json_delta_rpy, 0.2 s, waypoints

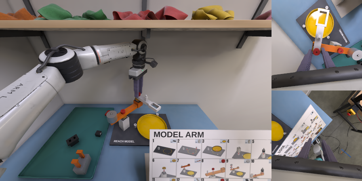R 334 -299 323, 0 0 -100, -65 -76 1, 40. L 596 161 217, 0 0 -100, -99 17 0, 37. Base. Camera 155 29 530, 80 27 -54, 32 -95 0

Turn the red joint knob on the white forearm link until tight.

{"right": {"position": {"x": -0.1, "y": -0.2, "z": 0.0}}, "left": {"position": {"x": -0.2, "y": 0.2, "z": 0.0}, "rotation": {"roll": 0.0, "pitch": 0.0, "yaw": 9.6}, "grip": 0.15}}
